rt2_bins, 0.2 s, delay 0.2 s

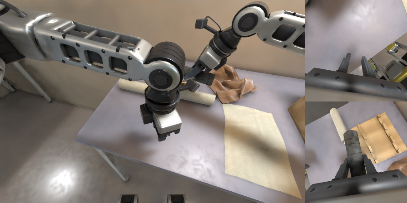R 493 -136 125, 23 40 -89, 87 -50 0, 41. L 293 -19 77, 0 0 -100, -95 -30 0, 34. Base. Head 0 49. Camera 119 0 400, 66 0 -75, 0 -100 0

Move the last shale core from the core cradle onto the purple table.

0 120 132 125 128 128 151 185 128 128 128 128 128 128 177 128 128 128 128 128
